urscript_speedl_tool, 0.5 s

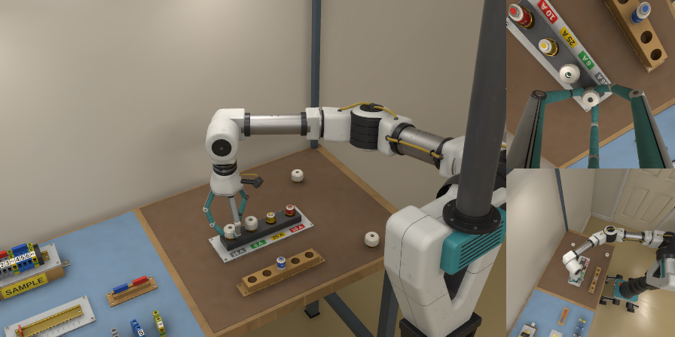R -110 1033 1143, 0 100 0, -65 0 -76, 30, tips 0 -21 198, 20 4 198, -14 19 199. Base. Camera 1090, -3 59 81, 100 5 0

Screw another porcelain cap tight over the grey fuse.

speedl(in_tool([0.020, -0.019, -0.088, 0.00, 0.01, -0.40]), a=5)
rq_move(192)
set_thumb([0.000, -0.022, 0.001])
set_index([0.016, 0.018, 0.001])
set_middle([-0.021, 0.002, 0.000])
set_base([0.000, 0.000, 0.000])
